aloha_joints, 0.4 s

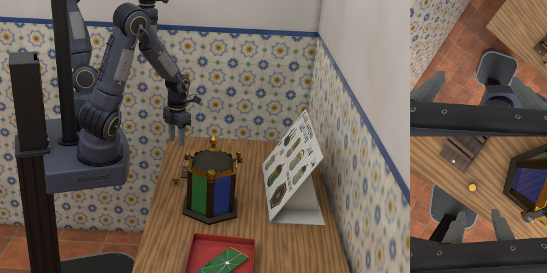R joints -44 27 -28 124 -12 39 5, 343 -121 199, -1 -1 -100, 38 -93 1, 42. L joints -7 -5 -10 87 -21 96 7, 341 350 472, 0 0 -100, 22 -98 0, 110. Torso joints 576. Camera -126 -1804 1040, 30 86 -43, 95 -31 4
[-0.130, -0.085, -0.179, 1.523, -0.366, 1.679, 0.125, 1.00, -0.760, 0.466, -0.487, 2.167, -0.205, 0.685, 0.090, 0.39, 0.576]

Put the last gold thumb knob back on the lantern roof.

[-0.130, -0.086, -0.180, 1.523, -0.366, 1.679, 0.125, 1.00, -0.620, 0.790, -0.375, 2.162, -0.213, 0.350, -0.059, 0.41, 0.576]
